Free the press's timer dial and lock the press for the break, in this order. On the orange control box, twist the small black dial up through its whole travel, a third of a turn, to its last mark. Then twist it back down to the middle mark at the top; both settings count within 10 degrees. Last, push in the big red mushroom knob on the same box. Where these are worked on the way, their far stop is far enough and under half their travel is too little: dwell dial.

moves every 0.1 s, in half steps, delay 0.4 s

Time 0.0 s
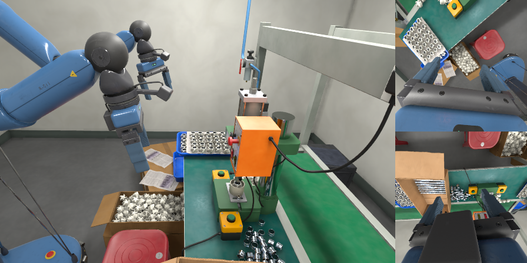C527 R468575363522598502481502598094e382550357 L461573471526597499430518431094e374551466

hold
R502496501498494499500
R503492503497486497500
R505486507494474495500
R508480509491462492500
R512474510488452493500
R515470513485444490500
R514470514483440489500
R514470514481440489500
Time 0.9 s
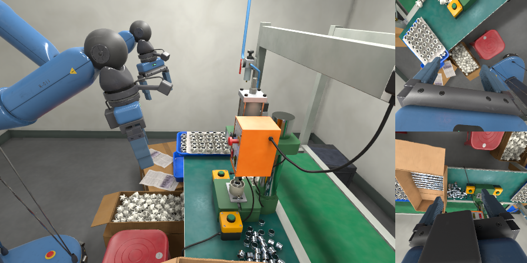C527 R469573364524597502467507594094e382550358 L461573471526597499430518431094e374551466

R515468513481440489500
R515468513481440489500
R515468513479440488500
R515470513476442488500
R514470512475442490500
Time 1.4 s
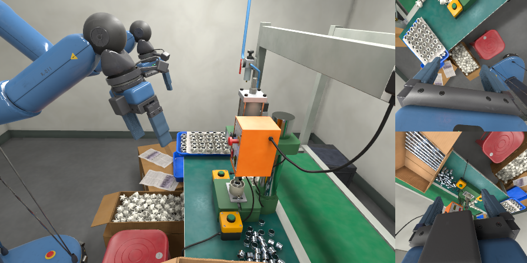C527 R473566367532595502428523565094e384548360 L461573471526597499430518431094e374551466

R513468513475442490500
R514468514473442488500
R515468513472444487500
R515470513472444487500
R514470514471444489500
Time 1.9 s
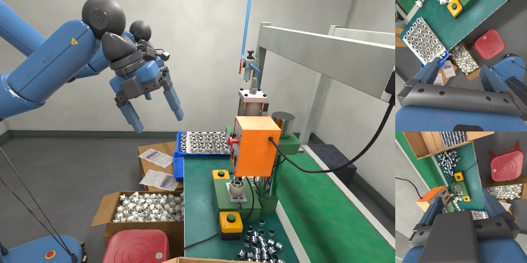C527 R477557371541591503409541504094e386546361 L461573471526597499430518431094e374551466

R514468514469446490500
R515468513468446489500
R515468513468446489500
R514468514466446487500
R514468514466446487500
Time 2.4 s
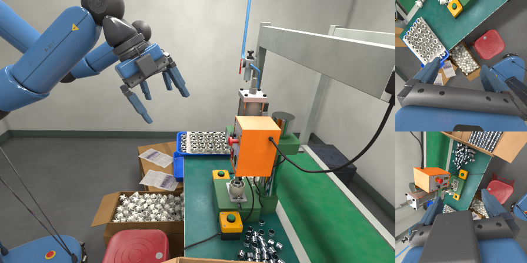C527 R482548375550587503428543446094e387543363 L461573471526597499430518431094e374551466

R514468512465448489500
R514468512463450488500
R514470514462450486500
R514468514462450486500
R515468513461450488500
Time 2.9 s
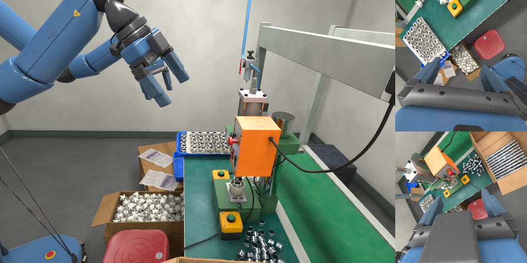C527 R486539378558582504472524407094e390540365 L461573471526597499430518431094e374551466

R514468512459452487500
R513468513459454487500
R514466514458454488500
R515468513456454487500
R515468513456454487500
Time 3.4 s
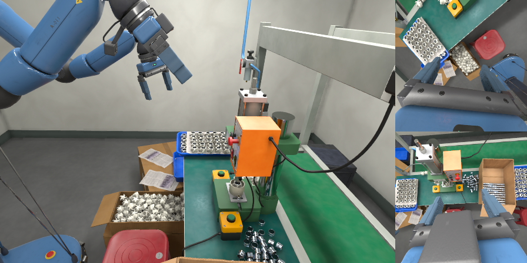C527 R490531381565576504516492402094e391537368 L461573471526597499430518431094e374551466

R513468513455456489500
R513470513458460488500
R511474512462466489500
R509478508469474490500
R506484505478480492500
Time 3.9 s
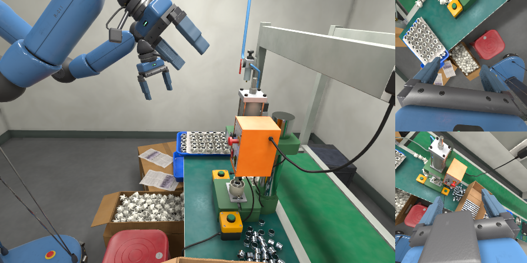C527 R495522385572569504554448433094e393534370 L461573471526597499430518431094e374551466

R503490503487488497500
hold
hold
hold
R498504499 L498502499
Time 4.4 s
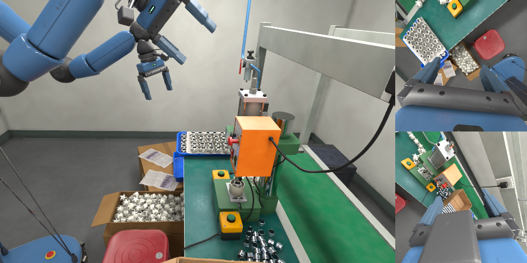C527 R497516388576564504562428468094e394532372 L461573471526597499430518431094e374551466

R497510500e500512500 L498510499e500512500
R499520502e500524500 L499520502e500524500
R500532500e500534500 L499530502e502534501
R501540498e500540500 L500540500e500540500
R500548500e498546499 L501550498e497544500
R500550500e496548499 L500550500e497544500
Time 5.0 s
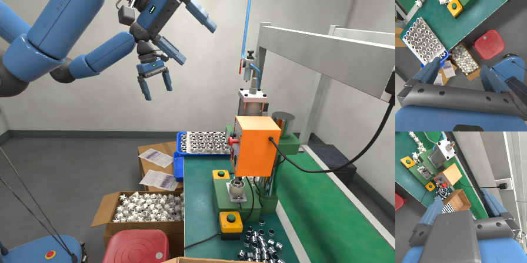C527 R497517388576564504562428469094e394533372 L461574471526597499430518431094e374552466

R500546500e497546500 L500546500e497542500
R498540499e498542499 L500540500e500540500
R497540500e500542500 L498538499e500540500
R500538500e500540500 L498536499e500540500
R500538500e500540500 L500538500e500540500
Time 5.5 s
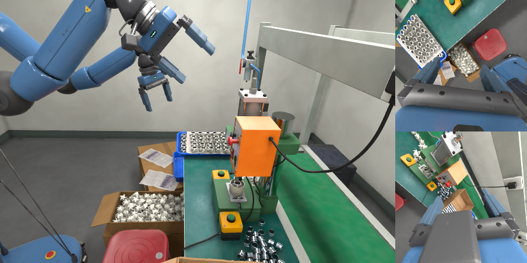C527 R497529388576564504562428469094e394544372 L461586471525597499430518431094e374563466

R500538500e500540500 L500540500e500540500
R500538500e500540500 L499538502e500540500
R500538500e500540500 L499538502e500540500
R497538500e500540500 L500538500e500540500
R497538500e500540500 L498538499e500540500
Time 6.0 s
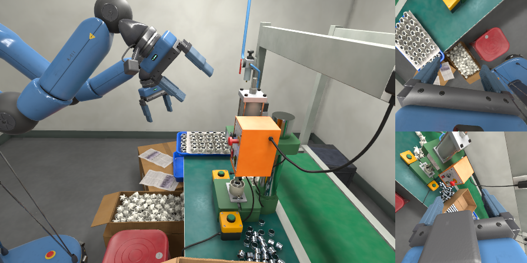C527 R497541388576564504562428469094e394555372 L461598471526597499430518431094e374575466

R500540500e500540500 L498540499e500540500
R500540500e500540500 L500540500e500540500
R500540500e500540500 L500540500e500540500
R500536500e500540500 L500538500e500540500
R498536499e500540500 L500536500e500540500
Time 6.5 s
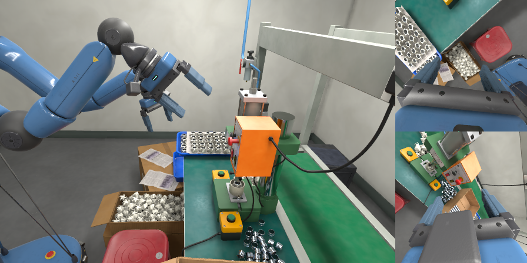C527 R497552388576564504562428469094e394567372 L461609471526597499430518431094e374586466

R498530499e503536500 L500530500e503538500
R500522500e504528501 L500520500e504530501
R500510500 L498510499
L497502500
hold
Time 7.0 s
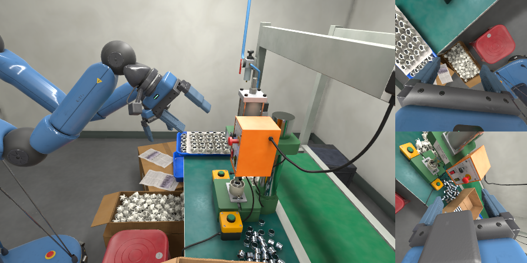C527 R497562388576564504562428469094e394578372 L461619471526597499430518431094e374597466

R497500500
hold
R500500500500500500460
R503506503498498496460
R509512508493494489460
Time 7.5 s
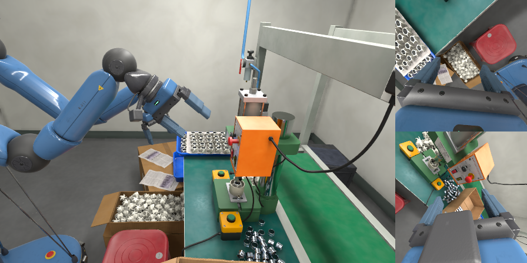C527 R497566388576564504562428469094e395581372 L461623471526597499430518431094e374601466

R515518513487490484500
R522524518484488479460
R526526522482488475460 L500500500
R527524520481488473472
R527522517479488472500
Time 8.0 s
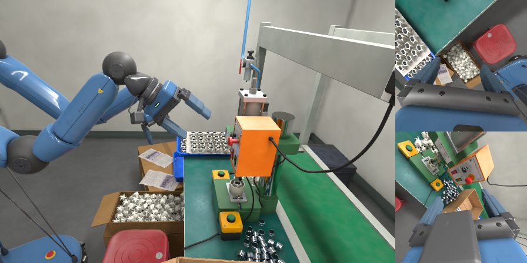C527 R498567389579562505560425472092e393583372 L461623471525597499430518431094e374601466

R527520515479488472500
R525516513479490475500
R525514513479492475500
R524512512478494474500
R522508511478494474500
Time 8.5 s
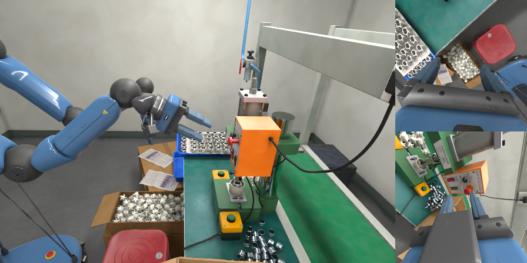C527 R506574394590543505543410493035e387591373 L461623471526597499430518431094e374601466

R522506508478494474500
R522504505478496474500
R522500505479498475500
R523496504481498476500
R526496503487500484500
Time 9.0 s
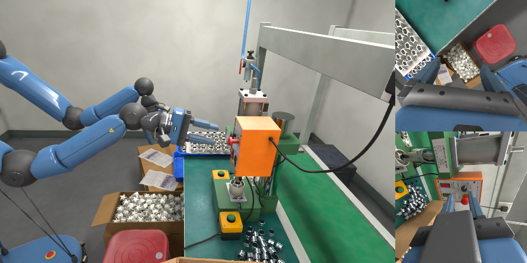C527 R513577397598521505520403516035e384595373 L461623471526597499430518431094e374601466

R532498503495500493500
R532498503
R523500501
R513500500
hold
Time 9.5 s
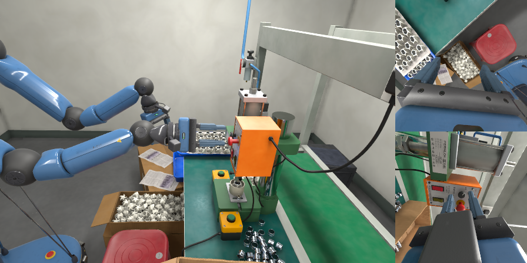C527 R520578399600501506499406534035e386593373 L461623471526597499430518431094e374601466

hold
R500498500500500500475
hold
hold
hold
